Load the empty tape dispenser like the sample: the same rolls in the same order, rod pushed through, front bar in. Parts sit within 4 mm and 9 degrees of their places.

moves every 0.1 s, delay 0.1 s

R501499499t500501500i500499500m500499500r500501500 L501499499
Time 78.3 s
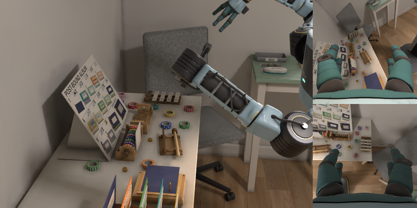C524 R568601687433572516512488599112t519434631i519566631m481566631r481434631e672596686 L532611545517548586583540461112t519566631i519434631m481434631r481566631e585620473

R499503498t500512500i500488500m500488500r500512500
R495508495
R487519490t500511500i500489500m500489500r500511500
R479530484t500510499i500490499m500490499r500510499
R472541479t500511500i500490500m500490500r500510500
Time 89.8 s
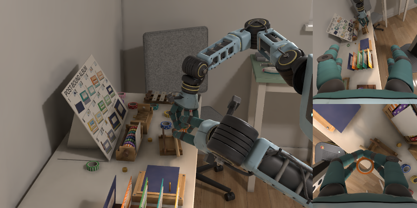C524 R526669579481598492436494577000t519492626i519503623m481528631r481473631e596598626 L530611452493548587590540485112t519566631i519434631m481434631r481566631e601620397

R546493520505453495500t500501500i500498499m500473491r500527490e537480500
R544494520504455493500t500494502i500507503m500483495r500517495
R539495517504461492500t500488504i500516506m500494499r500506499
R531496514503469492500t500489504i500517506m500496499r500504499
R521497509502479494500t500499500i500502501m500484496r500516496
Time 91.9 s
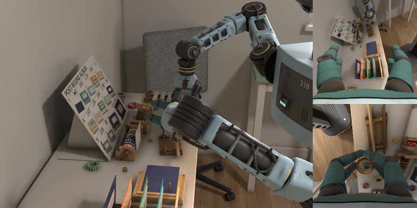C524 R528665612499600492401500514000t519491626i519503623m481528631r481473631e594588650 L512611475493548587590540485112t519566631i519434631m481434631r481566631e583620421

Rt500488504i500517506m500496499r500504499 B524433501
Rt500499500i500502500m500484496r500516496 B524433501
Rt500513495i500483492m500471490r500529490 B523435501
Rt500519492i500474486m500464485r500536485 B522438500
Ri500480489r500535484 B521442500
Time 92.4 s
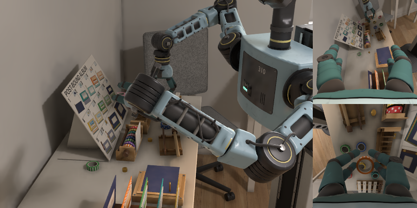C524 R506666641499600491401501513010t519485628i519511627m481528631r481473631e572588678 L490611504493549587591540485112t519566631i519434631m481434631r481566631e561620450

Rt500507497i500490495r500535485 B519447501
Rt500501500i500498500m500473491r500527490 B516453501
Rt500494502i500507503m500483495r500517495 B514461500
Rt500488504i500516506m500493499r500506499 B511469500
Rt500488504i500517506m500495499r500504499 B508478500
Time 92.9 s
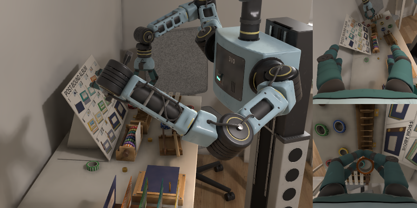C524 R489666663499600491401501513000t519490626i519504624m481528631r481474631e555588700 L473611527493549587591540485112t519566631i519434631m481434631r481566631e545620472

Rt500499501i500502501m500484496r500516496 B504487500
Rt500513495i500483492m500471490r500529489
Rt500519492i500474486m500464485r500536484
Ri500480488
Rt500506497i500491495m500466486r500533486
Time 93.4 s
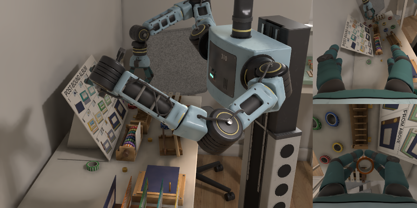C524 R485665668499600491401500513000t519492626i519503624m481528631r481474631e552588706 L469611531493548587591540485112t519566631i519434631m481434631r481566631e541620477

Rt500499501i500501501m500476492r500524492
Rt500493503i500510504m500486496r500514496
Rt500487504i500518506m500496499r500504499
Rt500490503i500514505m500493499r500507499
Rt500503499i500497499m500480495r500519495
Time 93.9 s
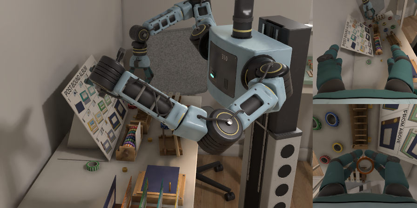C524 R485666668499600491401501513008t519486628i519510626m481529631r481473631e551588706 L469611532493549587591540485112t519566631i519434631m481434631r481566631e541620477

Rt500515494i500479490m500468488r500531488
Rt500518492i500474487m500464485r500536484
Ri500482490
Rt500505498i500492496m500467487r500533486
Rt500501500i500499499m500473490r500526490
R502505500t500497502i500503502m500477493r500522493
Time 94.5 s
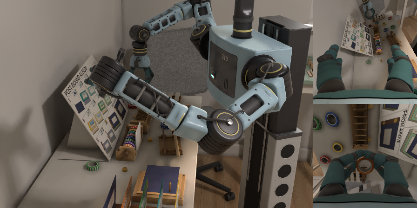C524 R485666668499600491401500513000t519492626i519503623m481528631r481473631e551588706 L469611531493548587591540485112t519566631i519434631m481434631r481566631e541620477

R503513500t500489503i500514505m500488497r500512497
R504525499t500483505i500522507m500497500r500503500
R505533499t500484504i500521506m500498500r500501500
R505532499t500491502
R504526500500500501500m500496500r500503500
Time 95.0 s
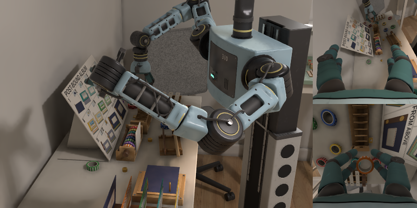C524 R486673668499600491401501513032t519474631i519523630m481529631r481472631e550589706 L469611531493548587591540485112t519566631i519434631m481434631r481566631e541620477

R503515500
Ri500501500m500495499r500504499
R502502499m500495499r500505499
Rt500501500i500499500m500494499
Rm500494499r500506499
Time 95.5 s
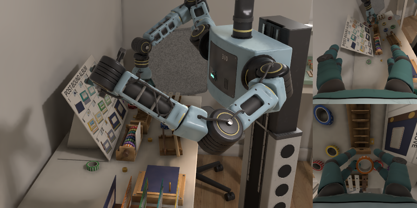C524 R487679668499600491401500513038t519473631i519527631m481528631r481471631e547589706 L469611531493548587591540485112t519566631i519434631m481434631r481566631e541620477

hold
Rm500493499r500507499
hold
Rm500492499r500508499
Rr500508498
Rm500492498r500509498
Rm500491498
R501501500r500509498
R500504499
R500508498m500490498r500510498
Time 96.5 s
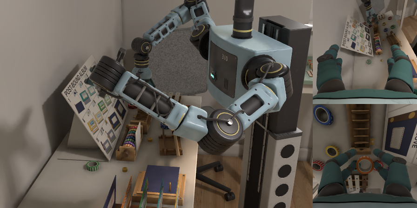C524 R487679668499600491401500513036t519474631i519526631m481528632r481472631e547589706 L469611531493548587591540485112t519566631i519434631m481434631r481566631e541620477

R500513499
R500515500m500489497
R500516500r500511497
R501515498
R501514494m500489497r500512497
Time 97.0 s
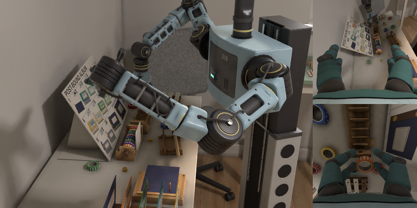C524 R486684667499600491401500513036t519474631i519526631m481528631r481472631e545591706 L469611531493548587591540485112t519566631i519434631m481434631r481566631e541620477

R500511492
R500507492m500488497
R500502495r500513497
R501493500m500487497
R502483503
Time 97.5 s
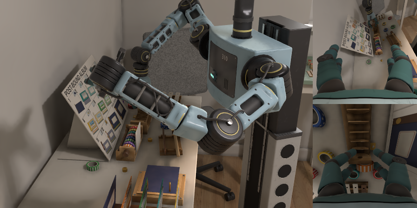C524 R486688666499600491401500513036t519474631i519526631m481528631r481472631e542593706 L469611531493549587591540485112t519566631i519434631m481434631r481566631e541620477

R502471501497499500500
R503466498494500501500m500486497r500514497
R504471492487500502500
R506480487481500502500e524497500
R506489484477500503500r500515497
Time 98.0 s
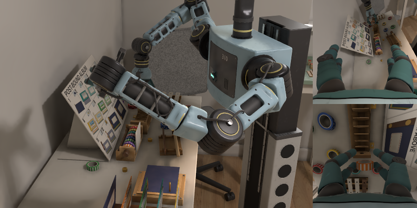C524 R487678665498599484401500513036t519474631i519526631m481528631r481472631e548589706 L469611531493548587591540485112t519566631i519434631m481434631r481566631e541620477

R505494484477500503500m500485497
R504498487482500503500
R503500491488500502500
R502500495m500484496r500516496
hold
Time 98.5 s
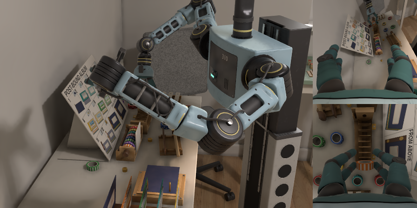C524 R488676659494591460401500513036t519474631i519526631m481528631r481473631e554590706 L469611531493548587591540485112t519566631i519434631m481434631r481566631e541620477

R501499498499500500500m500483496
hold
Rr500517496
Rm500483495
hold
Rm500482495
Rr500518495
Rm500482495
hold
Rr500519495
R501500500m500481495
R501501501501500500500r500519494
R501502501502500500500m500481494
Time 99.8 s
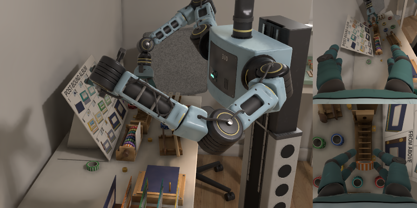C524 R488676658494591458401500513036t519474631i519526631m481527631r481472632e555590706 L469611531493548587591540485112t519566631i519434631m481434631r481566631e541620477

R501504501503500500500r500520494
R501510501m500480494
R501516501
R501518500r500520494
R501516500
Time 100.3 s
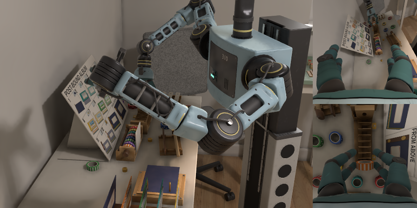C524 R488679659495592461401500513036t519474631i519526631m481527631r481473631e553591706 L469611531493548587591540485112t519566631i519434631m481434631r481566631e541620477

R501511500501500500500m500479494r500521494
hold
hold
Rm500479493r500521493
Rm500478493
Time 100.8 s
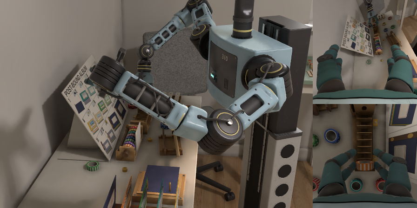C524 R488683659495592461401500513036t519474631i519526631m481527631r481473631e550592707 L469611531493548587591540485112t519566631i519434631m481434631r481566631e541620477

Rr500522493
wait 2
Rm500477493
R501500500
R501502500
R501504501499500500500m500477492r500523492
R501508501
R501511500m500476492
R501511500
R501510500t500494500i500506500m500482494r500517494
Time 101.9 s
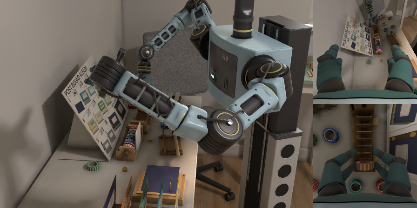C524 R488685659495592460401500513036t519474631i519526631m481527631r481473631e549592707 L469611531493548587591540485112t519566631i519434631m481434631r481566631e541620477

Rt500488500i500512500m500489496r500510496
R501503500m500491496r500509496
Rm500493497r500507497
Rm500495498r500506498
Rm500497499r500504499
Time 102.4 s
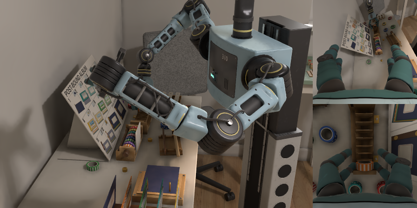C524 R488688659495592460401500513058t519463631i519537631m481528630r481472630e548593707 L469611531493548587591540485112t519566631i519434631m481434631r481566631e541620477

Rm500499499r500502500
Rm500500499r500501500
Rm500501500r500498500
Rm500503501r500497501
Rm500504501r500495501
Rm500506501r500494501
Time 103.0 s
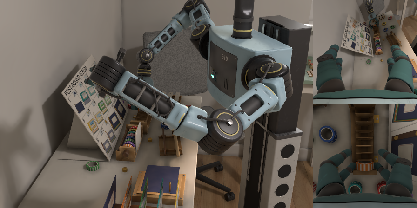C524 R488688659495592460401500513059t519462631i519538631m481530630r481470630e548593707 L469611531493548587591540485112t519566631i519434631m481434631r481566631e541620477

Rm500506501r500494501
Rm500505501r500494501
Rr500495500
Rr500495500
hold
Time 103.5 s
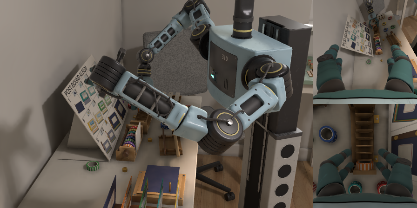C524 R488688659495592460401500513059t519462631i519538631m481537631r481463631e548593707 L469611531493548587591540485112t519566631i519434631m481434631r481566631e541620477

hold
R501494500t500503500i500496500m500496500r500504500 L507501493501495499500t500488500i500512500m500512500r500488500
R502487500t500507499i500490499m500490499r500511499 L515503484502489497500
R501473499t500511499i500483498m500483498r500518498 L528506470504479494500t500489500i500511500m500511500r500489500
R502460498501500500500t500499500i500502500m500502500r500499500 L540508457505470491500t500489499i500511499m500511499r500490499
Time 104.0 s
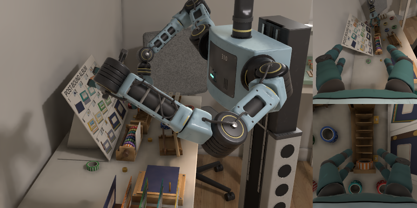C524 R488686660495592460401500513050t519467631i519532631m481532631r481466631e548593707 L471611529488548587592538492096t519555631i519444631m481444631r481556632e543621475

R501444497502500500500 L549510448506463489500t500489500i500511500m500511500r500489500
R501432496502499500500e526490496 L554511444507460488500t500489500i500511500m500511500r500489500e616484463
R500423495503498500500r500496500e524493496 L555512445507459488500t500489500i500512500m500512500r500488500
R499418494504498500500t500499500 L555512448507460487500t500495500i500510500m500510500r500490500
R499415494504498500500 L553512449506459486500t500495500i500504500m500505500r500496500e617401518
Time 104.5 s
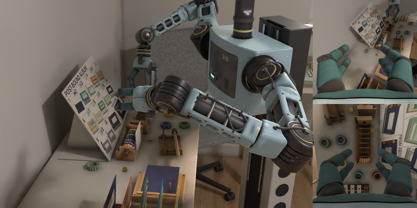C524 R488663658495593463401499512055t519464631i519536631m481536631r481464631e558588705 L489615508452544576588524542065t519540631i519459631m481459631r481541631e581620460

R498414493504498499500 L552512448506458486500t500498500i500502500m500502500r500498500e602407538
R495421486504498499500 L551512445506457487500t500491499i500511499m500511499r500489499e587435549
R491431475504498499500 L550510445506458488500t500497500i500505500m500505500r500495500e574463551
R484451457505498500500 L543509453505465490500t500501500i500500499m500499500r500499500e555483543
R477470441505497500500 L533507464504474492500i500496500m500496500r500504500e538494532
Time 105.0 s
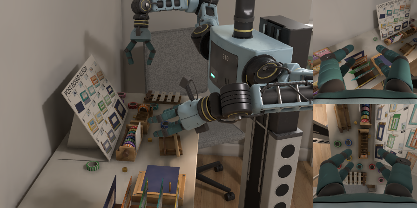C524 R486632653496595470400499510056t519464631i519536631m481536631r481464631e557588705 L508620487426550545554505584049t519533631i519468631m481468631r481533631e622589471

R474486434504497500500 L519505478503485495500
R473495435502498499500e385580476 L508502489501492497500
R474499438501500500500e394580458 L502501496
R473500433502500500500e403557440
R472499424504499501500e416524431
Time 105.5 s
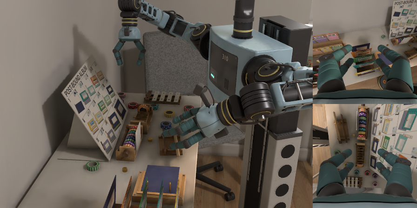C524 R476627630498597474400500507056t519464631i519536631m481536631r481464631e519608701 L514622480421553532537500593056t519536631i519464631m481464631r481536631e632588480

R471499416505498501500e429496429
R470499413505498501500e442476430
R468500414505498501500e454465430 Le500502499
R467500415505498502500e463465426
R467500416505498502500e470471419
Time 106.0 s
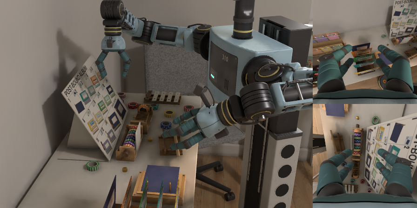C524 R464627598500598481400501504056t519464631i519536631m481536631r481464631e491610674 L514622479421553531537500593056t519536631i519464631m481464631r481536631e632588480

R467501416504498502500e478478413
R469507421504498501500
R472516427504498501500
R479533444504498502500
R485552460503499502500
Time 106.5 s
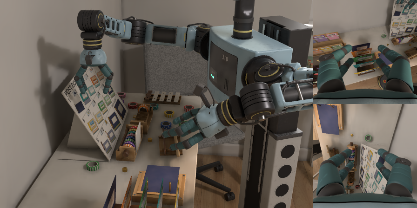C524 R451630566501599489400501501056t519464631i519536631m481536631r481464631e482601641 L514622479421553532537500593056t519536631i519464631m481464631r481536631e632588480

R491570477503499502500
R494582488503498501500
R497588493504498501500
R498590495504498500500
R499584496503498500500
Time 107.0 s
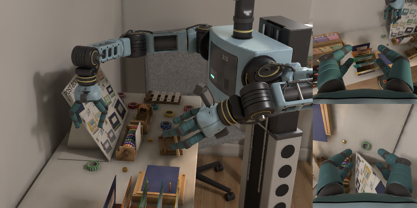C524 R447657558500600495400500499056t519464631i519536631m481536631r481464631e482609629 L514622479421553532537500593056t519536631i519464631m481464631r481536631e632588480

R500574497503498500500
R500556499
R501538501
R501520502
R501509502
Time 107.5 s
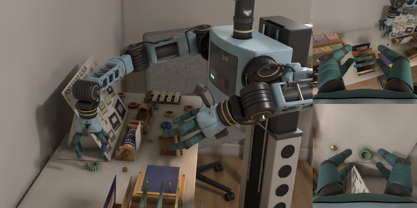C524 R447682556500600499400500497056t519464631i519536631m481536631r481464631e484620624 L514622479421553532538500593056t519536631i519464631m481464631r481536631e632588480

hold
hold
R500500501
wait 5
R501500502 L502498502
L502498503
hold
